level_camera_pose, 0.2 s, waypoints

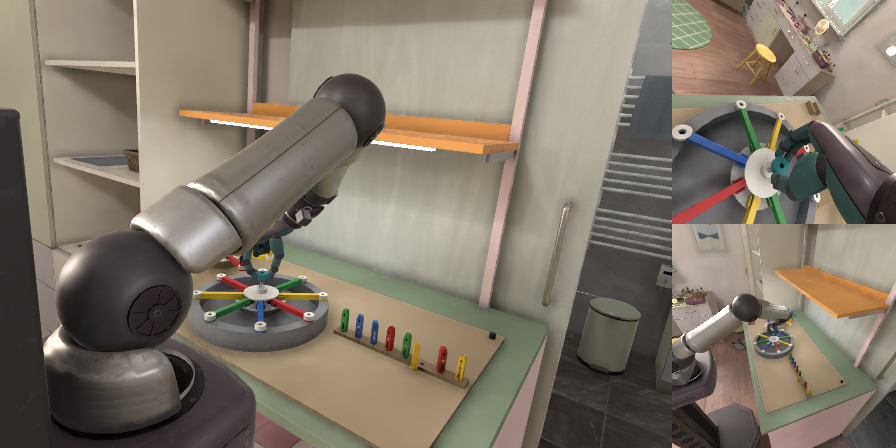R -137 369 908, -2 100 8, -100 -2 -3, 20, tips 15 27 124, 24 62 125, 6 63 125, -10 43 56, -22 42 51. Base. Camera 483, 2 26 97, 100 -8 0
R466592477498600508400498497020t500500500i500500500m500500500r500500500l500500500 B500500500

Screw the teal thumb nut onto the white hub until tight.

R466595477498600507400499497005t502520494i499493498m499487494r499499500l501500501 B500501500
